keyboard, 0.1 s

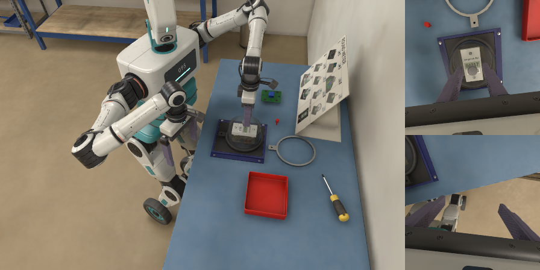R -112 862 704, 0 100 0, -56 0 -83, 128. L 140 915 897, 0 100 -1, -20 -1 -98, 48. Base. Camera 1057, -4 75 67, 100 5 0

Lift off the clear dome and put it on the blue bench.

L> a1
